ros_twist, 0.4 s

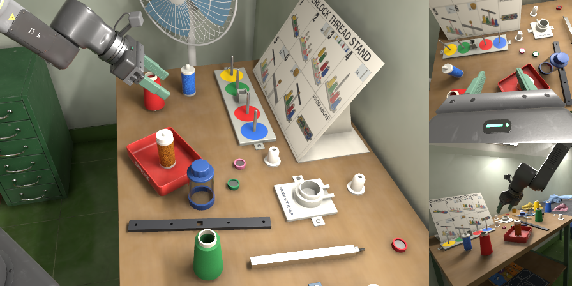R 594 24 183, 50 -48 -72, -69 -72 0, 70. Base. Camera 75 -550 703, 57 46 -68, 63 -78 -1

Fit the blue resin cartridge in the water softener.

twist: {linear: {x: 0.191, y: 0.122, z: -0.025}, angular: {x: 0.27, y: 0.28, z: 0.05}}
gripper: {position: 0.070}
cmd_vel: {linear: {x: 0.000, y: 0.000}, angular: {z: 0.000}}
